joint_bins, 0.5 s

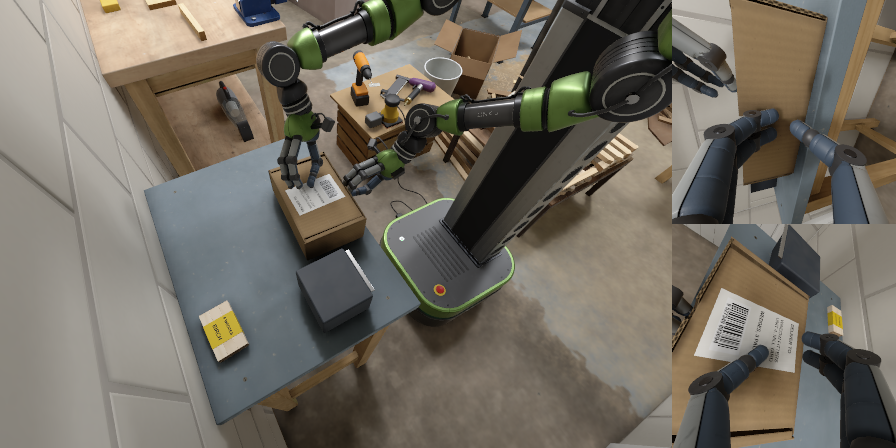R joints 3 18 62 22 -95 -41, 593 -107 112, 35 68 -64, 75 21 63, 36, tips 0 -26 145, 12 28 147, -12 28 147. L joints -56 8 53 -37 -48 79, 481 -86 38, 95 2 -31, -31 -1 -95, 13, tips 0 15 145, 12 -14 147, -12 -15 147. Torso joints 816. Base. Camera 753 319 662, -26 -46 -85, -88 48 2

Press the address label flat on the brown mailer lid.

137 97 197 123 94 134 124 128 118 128 128 135 128 128 134 128 119 97 185 151 98 109 89 128 141 128 128 115 128 128 116 128 128 128 128 128
